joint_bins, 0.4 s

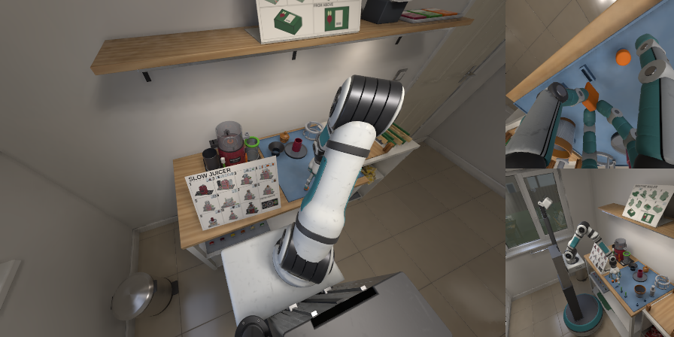R joints 42 29 120 -27 24 -19, 394 -362 105, 0 -25 -97, 100 2 -1, 19, tips 0 -16 146, 91 -30 144, 10 14 146, -11 14 146, -92 -30 144. Torso joints 777. Base. Head -20 52. Camera 12 159 857, 58 -21 -79, -34 -94 0

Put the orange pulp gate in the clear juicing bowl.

110 104 132 153 151 110 7 128 128 128 127 128 128 128 128 128 129 128 127 129 129 128 128 128 128 128 128 128
